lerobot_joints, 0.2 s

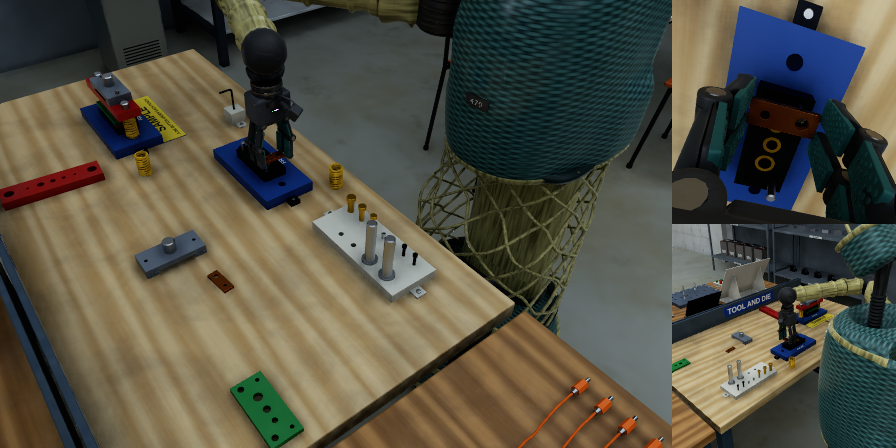R joints 92 62 91 128 -88 -92 -20, 577 -243 909, 0 0 -100, 100 -8 0, 55. Torso joints 566. Base. Camera 1162 624 1632, -50 -56 -67, -75 66 1
{"j1.pos": 92.1, "j2.pos": 62.1, "j3.pos": 91.2, "j4.pos": 127.7, "j5.pos": -87.7, "j6.pos": -91.9, "j7.pos": -19.9, "grip.pos": 49, "t1.pos": 565.5, "forward.pos": 0.0, "left.pos": 0.0, "turn_left.pos": 0.0}

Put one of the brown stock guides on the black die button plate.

{"j1.pos": 91.8, "j2.pos": 62.2, "j3.pos": 90.8, "j4.pos": 127.8, "j5.pos": -88.2, "j6.pos": -91.4, "j7.pos": -20.0, "grip.pos": 41, "t1.pos": 565.5, "forward.pos": 0.1, "left.pos": 0.0, "turn_left.pos": 0.0}
